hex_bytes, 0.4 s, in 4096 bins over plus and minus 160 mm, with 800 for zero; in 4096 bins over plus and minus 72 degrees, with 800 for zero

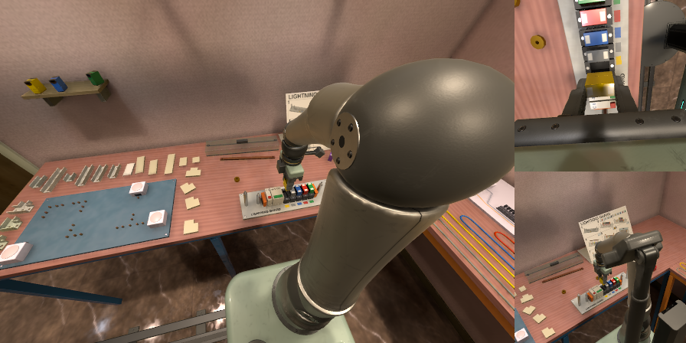R 115 514 396, 2 100 0, 19 -1 -98, 35. Base. Head -12 49. Camera 632, 0 75 66, 100 0 0

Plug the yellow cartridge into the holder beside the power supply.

7FD8008847FF7FB7E6C69800800800800800
